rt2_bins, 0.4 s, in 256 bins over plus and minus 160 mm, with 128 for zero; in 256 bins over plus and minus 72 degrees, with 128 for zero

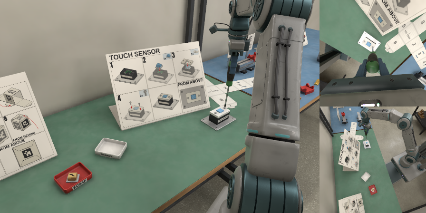R 352 -516 230, -3 0 -100, 44 -90 -1, 31. Base. Camera 29 373 636, 50 -67 -54, -79 -61 2

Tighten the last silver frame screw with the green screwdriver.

0 128 128 122 128 128 117 196 128 128 128
